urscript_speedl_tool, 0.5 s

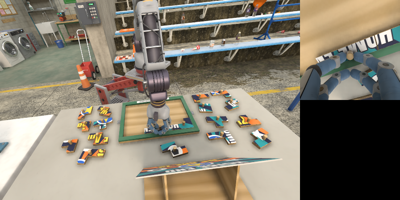R 1 489 416, -2 100 -2, 97 1 -26, 12, tips 19 -13 146, 18 14 146, -18 7 144, -18 -7 144. Base. Camera 1335, -5 61 79, 100 8 0

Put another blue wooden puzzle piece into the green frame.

speedl(in_tool([0.039, 0.025, -0.060, 0.00, 0.00, 0.00]), a=5)
rq_move(188)
set_thumb([0.000, -0.024, 0.001])
set_index([0.000, 0.023, 0.001])
set_middle([0.000, 0.032, 0.005])
set_ring([0.000, -0.032, 0.005])
set_base([0.000, 0.000, 0.000])
